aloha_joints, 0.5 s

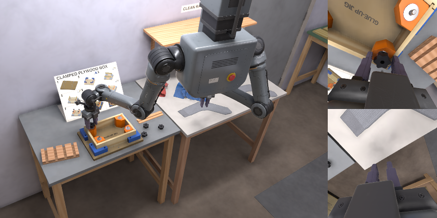R joints -32 12 -18 128 5 -94 30, 231 -180 167, 0 0 -100, -23 -97 0, 22. L joints 9 5 33 80 70 -89 106, 338 521 109, 0 0 -100, -47 88 0, 47. Torso joints 687. Base. Camera -1047 788 1420, 68 -36 -64, -41 -91 8
[0.153, 0.086, 0.568, 1.390, 1.215, -1.557, 1.844, 0.50, -0.551, 0.213, -0.317, 2.231, 0.089, -1.640, 0.520, 0.24, 0.687, 0.000, 0.000, 0.000]

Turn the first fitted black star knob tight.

[0.158, 0.084, 0.568, 1.386, 1.232, -1.553, 1.928, 0.00, -0.551, 0.212, -0.316, 2.230, 0.089, -1.640, 0.519, 0.24, 0.688, 0.000, 0.000, 0.000]
